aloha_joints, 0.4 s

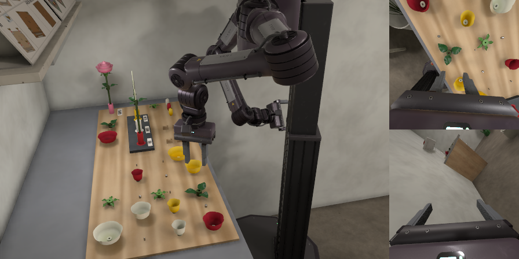R joints 37 13 -142 81 -79 14 -167, -102 -290 833, -82 -55 -18, -21 57 -79, 110. L joints 96 107 -119 136 -75 -17 18, 235 369 981, 0 -1 -100, 99 -16 0, 42. Torso joints 855. Base. Camera 71 1252 1552, 16 -87 -46, -99 -16 -4
[1.678, 1.869, -2.069, 2.376, -1.308, -0.300, 0.316, 0.38, 0.639, 0.232, -2.476, 1.413, -1.376, 0.246, -2.919, 1.00, 0.855, 0.000, 0.000, 0.000]

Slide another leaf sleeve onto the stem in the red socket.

[1.578, 1.944, -2.125, 2.310, -1.140, -0.364, 0.037, 0.38, 0.639, 0.231, -2.476, 1.412, -1.376, 0.247, -2.920, 1.00, 0.855, 0.000, 0.000, 0.000]
